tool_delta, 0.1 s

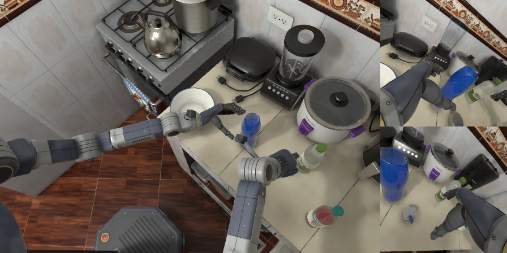R 183 854 245, 0 100 0, 87 0 49, 96, tips 15 -12 123, 24 105 124, 6 106 125, -10 40 67, -21 39 60. L 76 877 416, 85 37 -38, -41 0 -91, 93, tips 15 8 124, 21 -100 126, 4 -101 125, -12 -101 122, -28 -101 104. Camera 1024, -9 90 42, 99 10 0

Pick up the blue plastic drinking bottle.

R500500500t500500500m499500500r500500500l500500500 L499499536500500500490t500494500i500505500m500505500r500505500l500503501
